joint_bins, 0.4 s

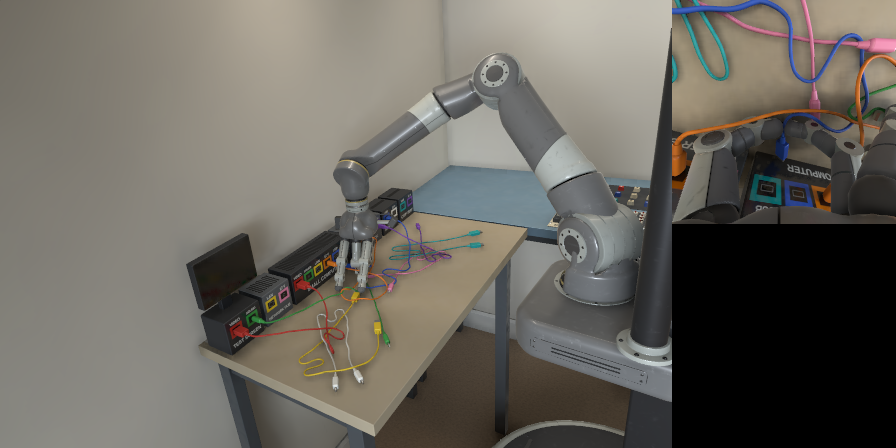R joints 32 41 49 99 -52 67 -101, 616 48 5, -2 3 -100, -37 93 4, 0, tips 0 -13 159, 30 126 155, 0 10 161, -30 125 157. Torso joints 606. Base. Camera -143 940 653, 63 -67 -40, -76 -64 -13

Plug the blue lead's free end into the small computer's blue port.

131 126 130 131 132 126 130 0 128 133 125 128 124 132 128 121 122 128 122 133 128 128 128 128
